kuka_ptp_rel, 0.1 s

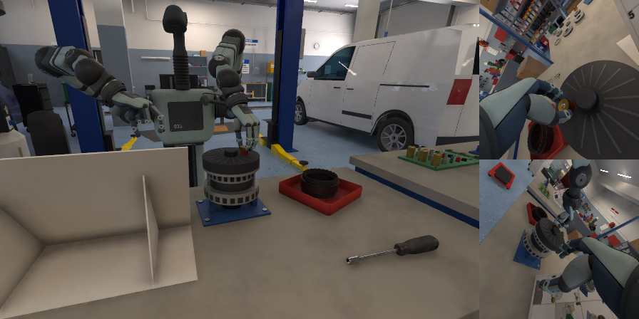R joints 150 48 42 107 21 -36 -73, 486 -139 240, 10 20 -98, 40 89 22, 57, tips 12 5 104, 20 74 105, 6 74 105, -8 34 55. L joints 154 -3 27 98 36 -22 20, 559 114 196, 0 -2 -100, -93 -36 0, 19, tips 13 -25 104, 20 -56 105, 5 -55 106, -8 -33 55. Torso joints 621. Base. Camera 1185 -105 384, -90 29 -33, 31 95 1

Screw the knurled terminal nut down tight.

R: GRIP(57.1)
L: PTP_REL {A1 0.36, A2 1.36, A3 -0.35, A4 0.98, A5 -2.03, A6 1.28, A7 -2.94}
L: GRIP(2.4)
L: SET_ring({ring_x 0.0, ring_y 0.0, ring_z -1.4})
